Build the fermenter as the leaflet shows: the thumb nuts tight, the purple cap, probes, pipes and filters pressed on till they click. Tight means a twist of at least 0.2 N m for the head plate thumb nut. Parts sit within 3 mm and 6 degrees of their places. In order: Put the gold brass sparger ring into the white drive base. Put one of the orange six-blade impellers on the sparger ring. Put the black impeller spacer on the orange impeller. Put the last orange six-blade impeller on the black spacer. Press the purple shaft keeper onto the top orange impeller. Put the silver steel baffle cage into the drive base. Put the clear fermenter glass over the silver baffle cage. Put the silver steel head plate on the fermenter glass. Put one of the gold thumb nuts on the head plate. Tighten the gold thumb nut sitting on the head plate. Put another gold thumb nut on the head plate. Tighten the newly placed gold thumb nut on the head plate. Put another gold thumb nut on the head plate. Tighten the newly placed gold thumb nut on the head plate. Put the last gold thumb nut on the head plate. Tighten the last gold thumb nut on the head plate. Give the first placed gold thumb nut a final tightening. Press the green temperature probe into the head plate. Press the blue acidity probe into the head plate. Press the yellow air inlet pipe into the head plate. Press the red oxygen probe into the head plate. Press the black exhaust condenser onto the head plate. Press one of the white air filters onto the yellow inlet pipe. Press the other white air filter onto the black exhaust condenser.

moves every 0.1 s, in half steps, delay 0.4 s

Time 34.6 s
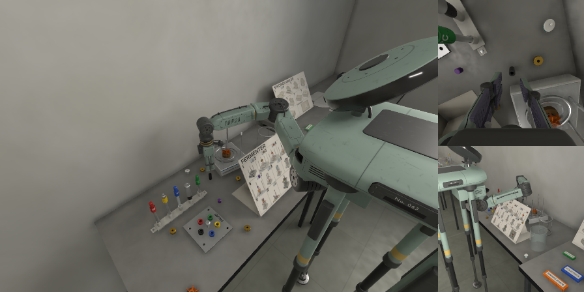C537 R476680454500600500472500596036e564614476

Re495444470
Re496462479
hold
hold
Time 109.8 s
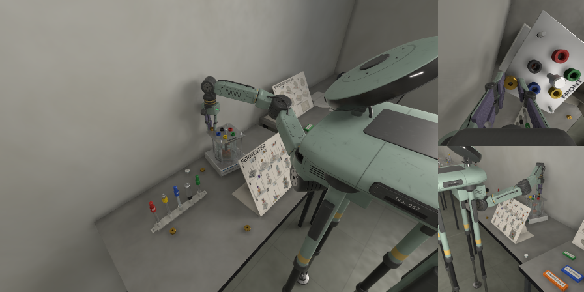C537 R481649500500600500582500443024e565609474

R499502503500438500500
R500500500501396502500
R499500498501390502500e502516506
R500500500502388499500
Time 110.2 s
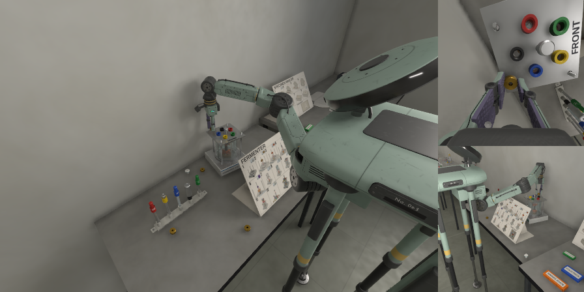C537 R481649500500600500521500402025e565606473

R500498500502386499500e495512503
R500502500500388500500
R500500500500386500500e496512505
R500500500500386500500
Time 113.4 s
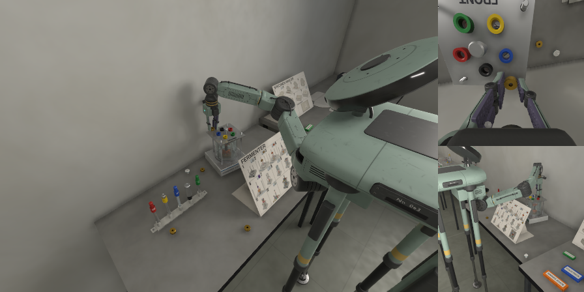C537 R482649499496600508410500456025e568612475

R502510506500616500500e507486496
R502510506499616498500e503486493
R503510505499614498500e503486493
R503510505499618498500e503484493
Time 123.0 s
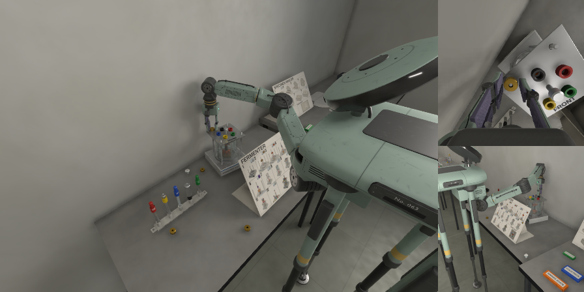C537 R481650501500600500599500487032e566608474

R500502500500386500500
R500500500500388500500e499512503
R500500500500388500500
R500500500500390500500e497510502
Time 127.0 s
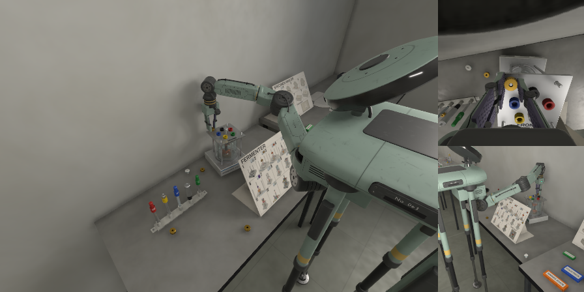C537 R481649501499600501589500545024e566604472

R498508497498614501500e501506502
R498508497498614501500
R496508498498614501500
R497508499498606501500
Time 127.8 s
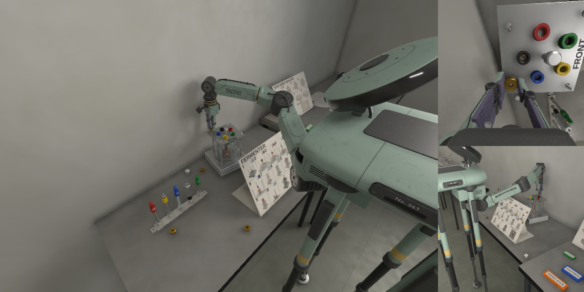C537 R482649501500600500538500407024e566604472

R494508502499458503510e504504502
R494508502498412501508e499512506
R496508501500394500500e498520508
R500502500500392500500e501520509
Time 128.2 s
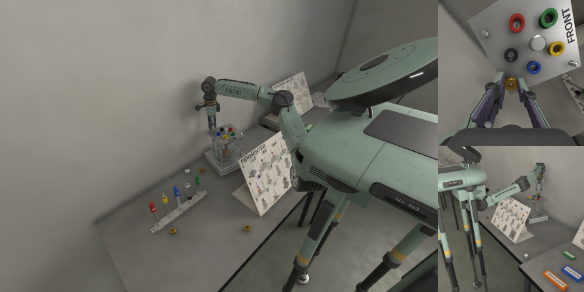C537 R482649500501600500508500400024e566603472

R503498501500394500500
R500500500500392500500e499514506
R498502501500392500500
R500500500500392500500
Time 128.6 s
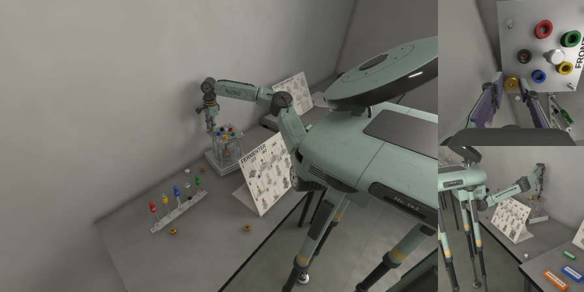C537 R481651501500600500556500417032e565605473

R500500500500392500500e499516506
R500502500500392500500
R499500498500392500500e498512504
R500500500500392500500
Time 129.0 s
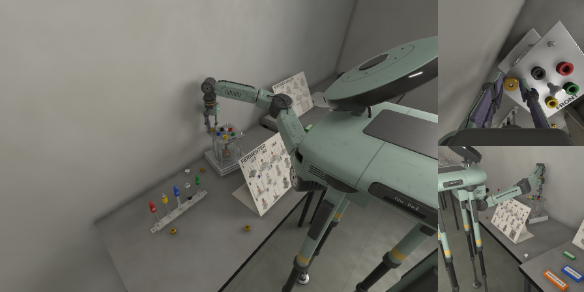C537 R481650501500600500598500481032e565609474

R500500500500390500500e497508502
R500500500500392500500
R500500500500390500500
R500502500500392500500e499512503
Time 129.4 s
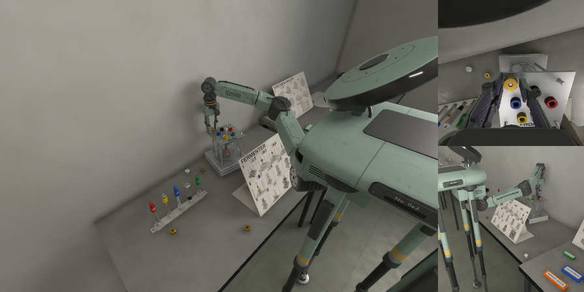C537 R481650501500600500582500557032e565612475

R501502502500392500500
R500500500501392502500e503488498
R500500500501392502500e505484497
R500498500502392499500
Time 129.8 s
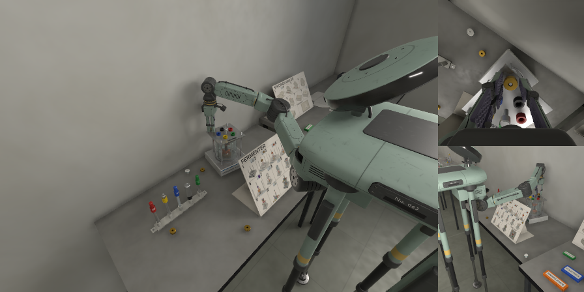C537 R481650500500600500516500599032e564615476

R500500500500390500500e497508502
R500502500500392500500
R501500502500394500500e502496499
R499500498500392500500e502486496
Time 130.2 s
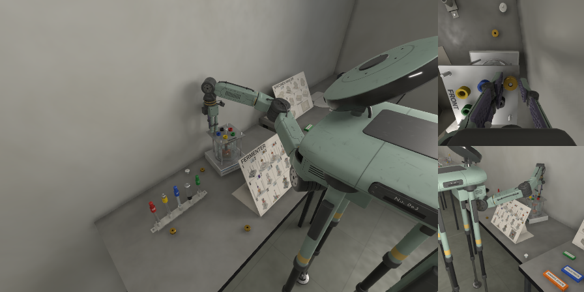C537 R481650501500600500441500581032e565614476

R500500500500390500500
R494500499500398500478e496504501
R490500499500468488500
R494502502496548479500
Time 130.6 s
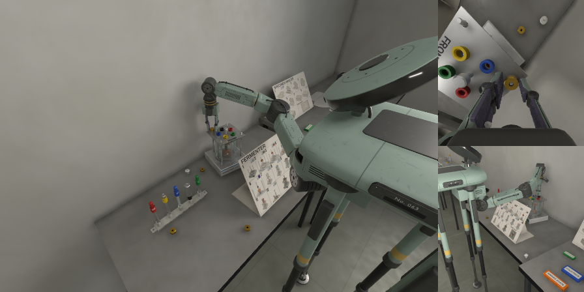C537 R481651501500600500401500514032e564615476

R498504504490590478500e451476487
R498502504491602487500
R498502504496608493500e483482492
R499502503500610496500
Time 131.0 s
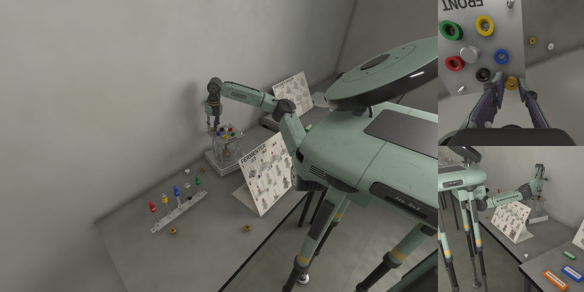C537 R482650500490599502407491465025e571616477

R499502503501610497500e498484494
R499502503501610497500
R501502502499612498500e500482493
R502502503499610498500
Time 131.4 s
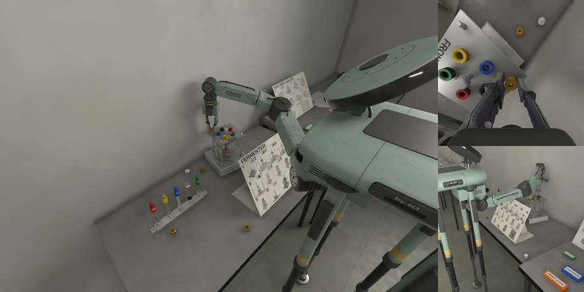C537 R481650500499600500406499535024e565612475

R502502503499610498500e503486493
R501502502499612498500
R501502502499612498500e501478490
R503502501500610500500
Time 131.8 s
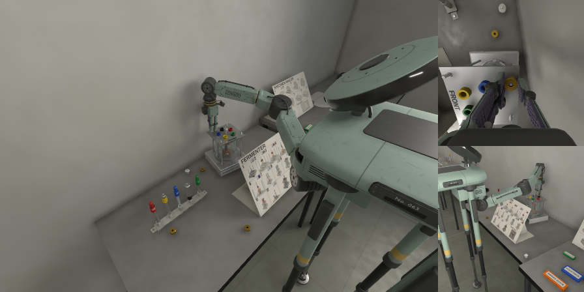C537 R481650500499600500459500591024e566609474

R503502501500612500500
R503502501498612501500e502506503
R503502501498610501500
R502502499498610501500
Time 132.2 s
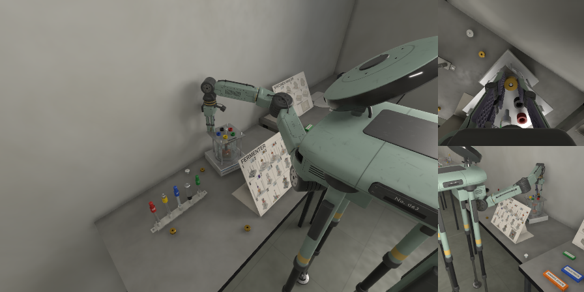C537 R481650500500600500537500593024e566605473

R500502500498610501500e501502502
R500502500498610501500
R500502500498612501500
R500502500500610500500e501506502
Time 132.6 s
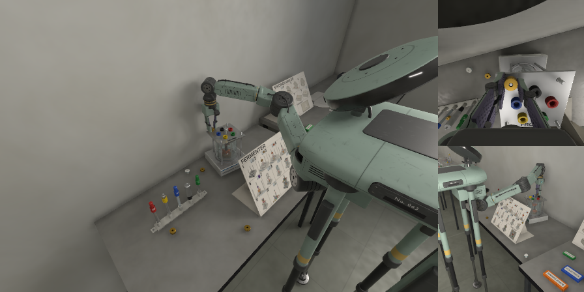C537 R481650501500600501592500539024e566604472

R500500500500610500500
R500500500500610500500
R500500500500610500500e502480492
R498500501500600500500
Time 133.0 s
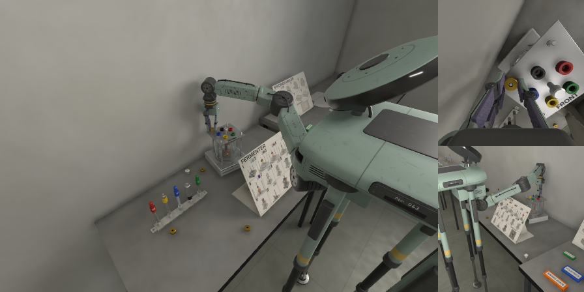C537 R481650501500600500592500461024e566604472

R498500501500564500500
hold
R498500501500504500500
hold
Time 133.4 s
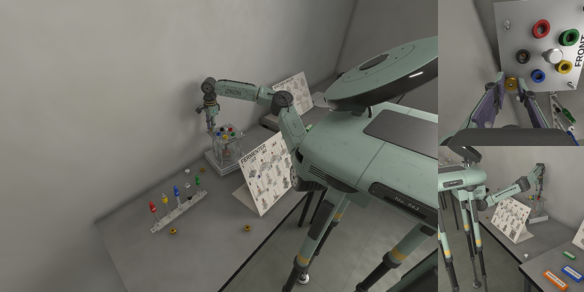C537 R481650500500600500535500406024e566603472

hold
R498500501500498500510
R498500501500498500508
hold
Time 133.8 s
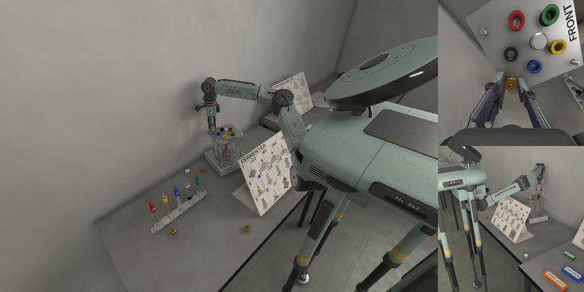C537 R481650500500600500507500400024e566601471

R500500500500500500500
R500498500
R500486500
R501472497500498500500
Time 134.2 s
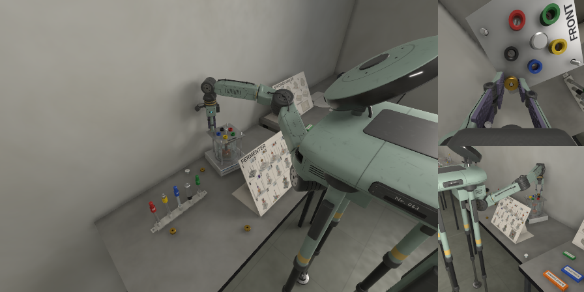C537 R481650501500600500507500400031e566601471

R503458486500490500500
R505452475500480500510
R509458458500472500500e514490496
R513468446500468500500e522498500
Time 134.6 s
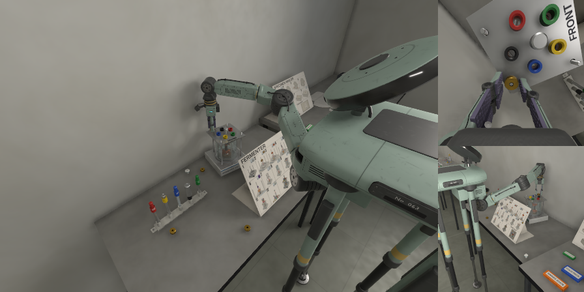C537 R481649501500600500507500400032e566601471

R515478438500468500500
R514484436500470500500
R511490447499476498500
R509496466499482498500
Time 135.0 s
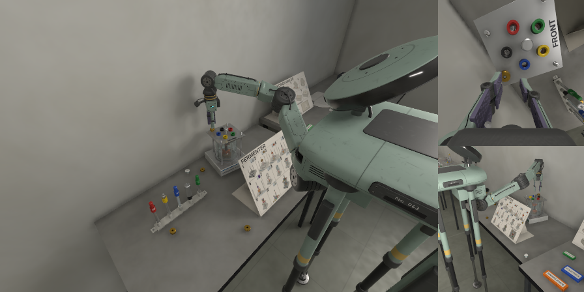C537 R482640495500600500520500402038e567598470

R505500482
hold
R499500498
hold
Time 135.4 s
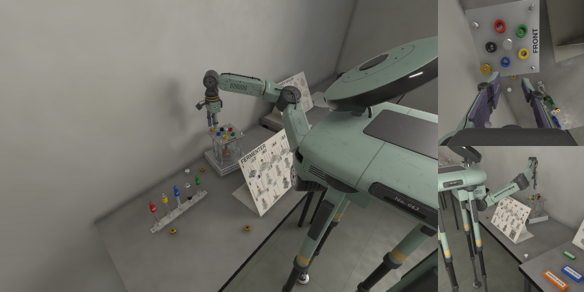C537 R485636483500600501540501409042e572597469

hold
hold
B496501500
B486503500
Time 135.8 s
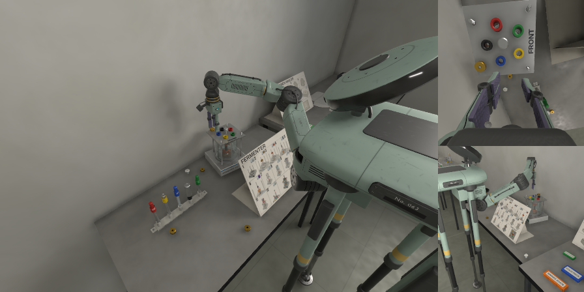C537 R486636480500600500544500410042e573597469

B472506500
B459508500
B449510500
B443512500
B441512500
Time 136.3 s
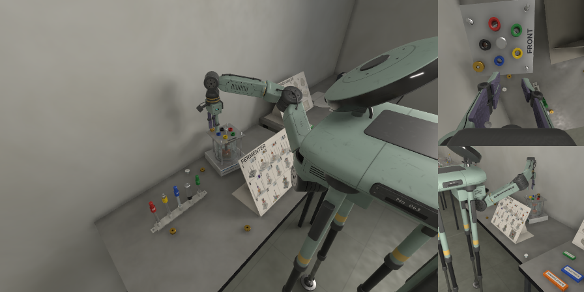C537 R487637479500600500544500410042e574597467

B444512500
B450510500
B461508500
B475505500
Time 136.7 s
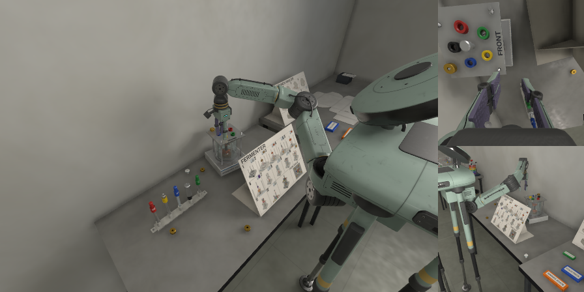C537 R497637461500600500544500410042e584597450

B490502500
hold
hold
hold
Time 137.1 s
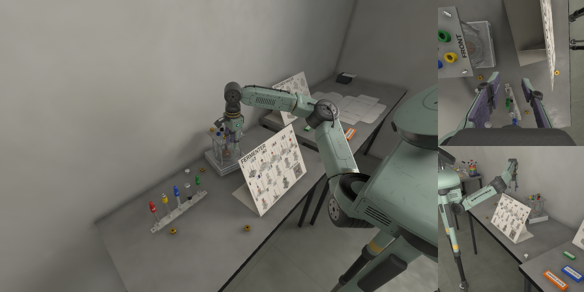C537 R509636441500600501544501410042e595597430

hold
hold
hold
R482506490500494500500
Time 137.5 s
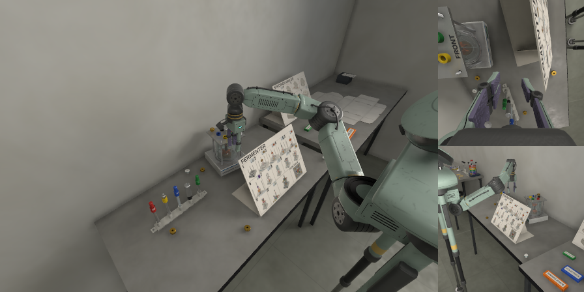C537 R510637439500600500544500410042e597597428

R464512478500486500500
R449524462500476500500
R447534451500470500500
R456542440500466500500e463516502
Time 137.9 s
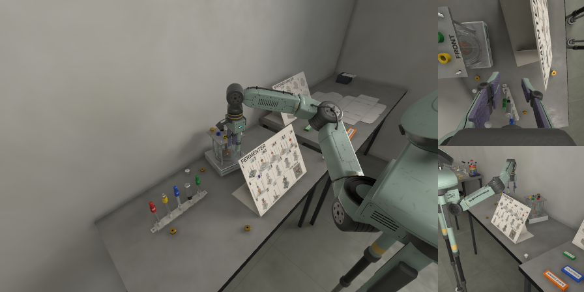C537 R509636439500600500544500410042e597597428

R473548436500464500500e479516504
R489554431500462500500e491522508
R500560431500462500500e500526512
R513562432498464501500e509526513
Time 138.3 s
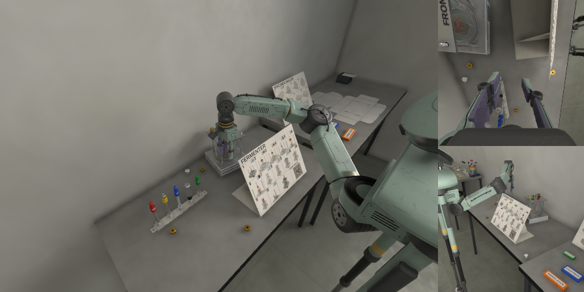C537 R499642430500600500560500420042e588600429

R524564430498464501500
R531566430500464500500
R537568428500464500500
R540568429497464499500
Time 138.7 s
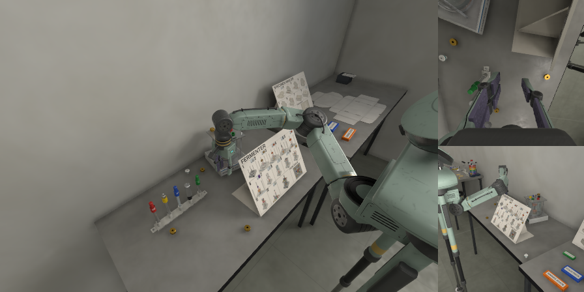C537 R497654416500600501580500440042e585604430

R541568431497464499500e507530510
R542568432500462500500e503526508
R543564434500464500500e500528507
R542562437499466498500e499530510
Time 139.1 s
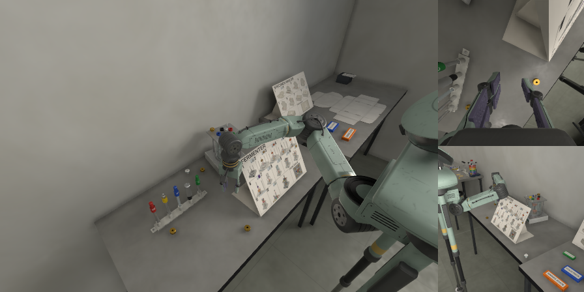C537 R504669400500600501593500463042e587611433

R539554446497468499500e497528507
R535544458497474499500
R526528474500482500500
R513514487
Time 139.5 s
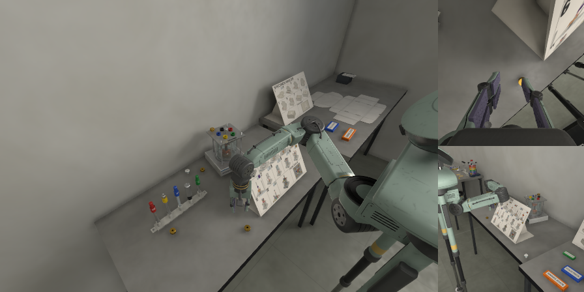C537 R513683386500600501599500490042e588617435

R504504495
hold
hold
hold
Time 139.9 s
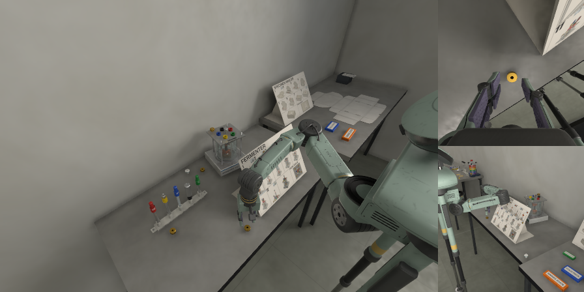C537 R520691378500600501600500507042e588622437

hold
R498500501
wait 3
R502524496
R505546492
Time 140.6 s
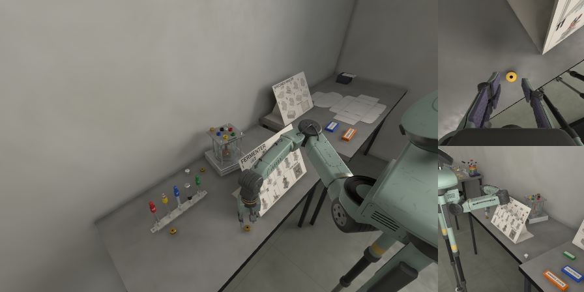C537 R520691378500600500600500507042e588622437

R503552493
R501546497
R500528500
R500510500
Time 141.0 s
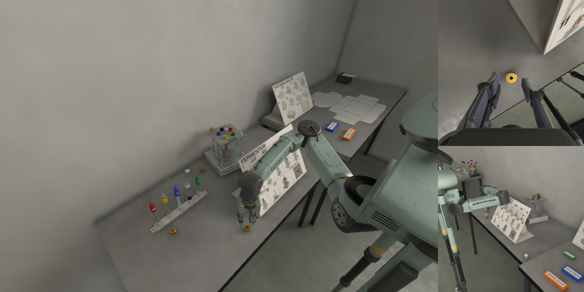C537 R520695377500600501600500507042e587623437

hold
R500500500500500500469
R500500500
hold
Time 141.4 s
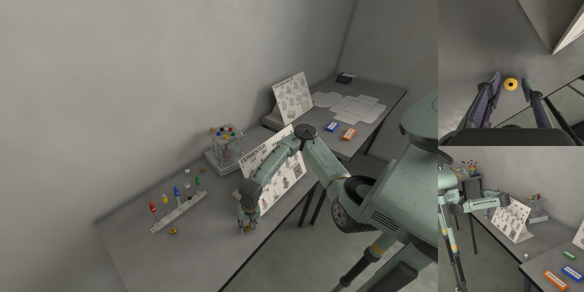C537 R520703377500600500600500507042e586628437

hold
hold
hold
hold
hold
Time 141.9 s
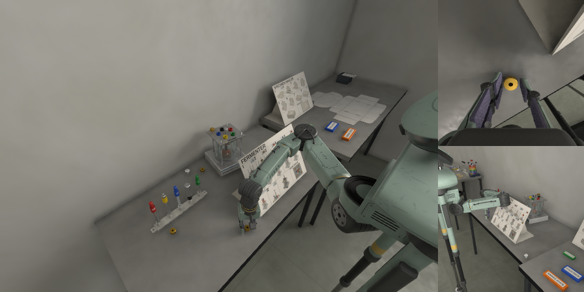C537 R520703377500600500600500507031e586628437

hold
hold
hold
hold
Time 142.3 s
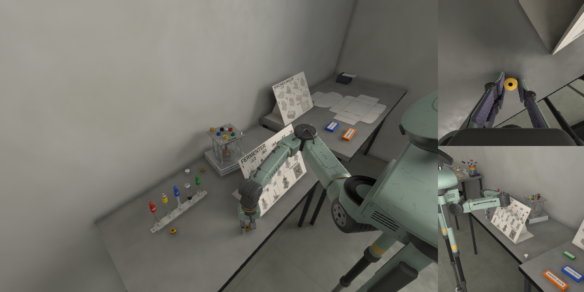C537 R520703377500600500600500507024e586628437

R500488500e502490499
R501472502500498500500e509478499
R503448515500488500500
R502430529500478500500
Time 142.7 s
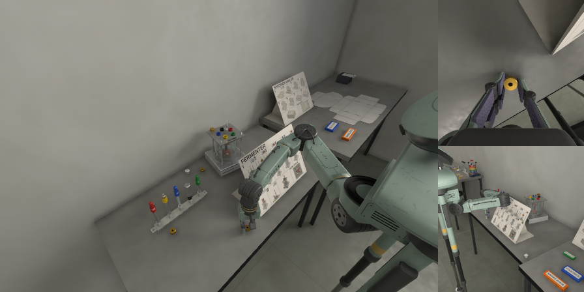C537 R520703377500600500600500507024e586628437

R504414543500468500500
R507410548499464498500
R507410551499462498500e543472496
R507410551502462499500e536476496
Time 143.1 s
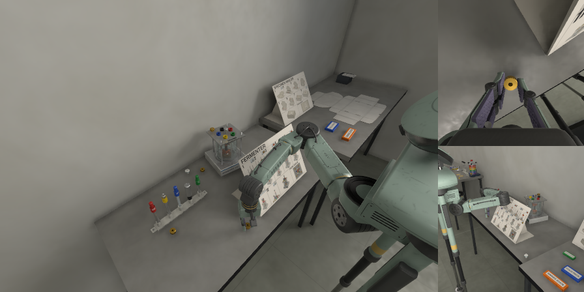C537 R520697378500600500599500510024e588624437

R508412552502460499500e531482496
R507414551500462500500
R506412553500460500500
R506416553502460499500e520468490
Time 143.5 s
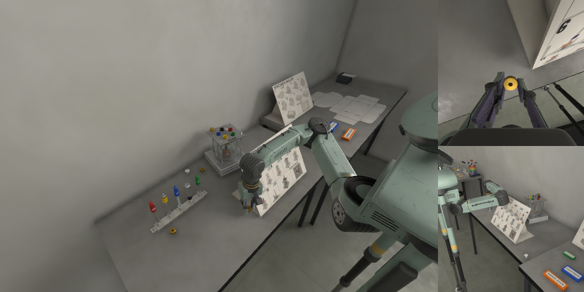C537 R521678388500600500594500535024e598619437

R504422554501462497500e521452484
R505420559502462499500e514466489
R504428562500462500500e507482493
R504434564500462500500e510468486
